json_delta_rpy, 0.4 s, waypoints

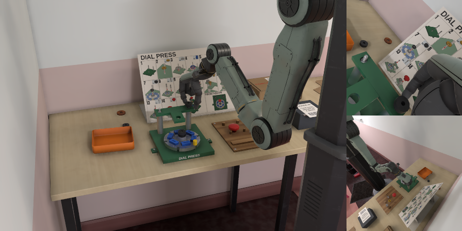R 598 7 921, 0 0 -100, 99 13 0, 25, tips 19 26 148, 20 89 150, 8 52 89, -13 48 79. Base. Camera -532 768 1588, 76 -45 -47, -52 -85 -1

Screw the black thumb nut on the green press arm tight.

{"arm": {"position": {"x": -16.0, "y": -22.8, "z": -0.1}, "rotation": {"roll": -0.3, "pitch": -0.3, "yaw": 3.6}, "grip": 0.21, "thumb": {"thumb_x": 0.1, "thumb_y": -0.1, "thumb_z": 0.0}, "index": {"index_x": -0.3, "index_y": -3.7, "index_z": -0.8}, "middle": {"middle_x": 0.0, "middle_y": 0.2, "middle_z": 0.4}, "ring": {"ring_x": 0.0, "ring_y": 0.0, "ring_z": 0.2}}, "base": {"forward": 0.1, "left": 0.0, "turn_left": 0.0}}
